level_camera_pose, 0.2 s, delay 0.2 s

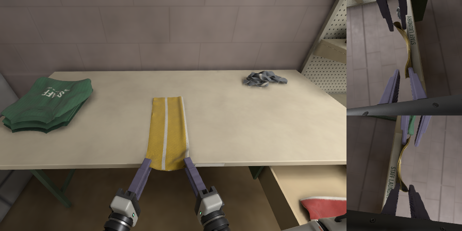R 49 493 332, -32 -3 95, 0 -100 -3, 24. L -87 494 329, 29 -3 96, 0 100 3, 24. Base. Head 0 40. Camera 1337, 0 64 77, 100 0 0
R512623333468497595500400497024 L478623332529497596500600503024 B500500500 E500500

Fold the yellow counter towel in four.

R512623333468497595500400497018 L478623332529497596500600503018
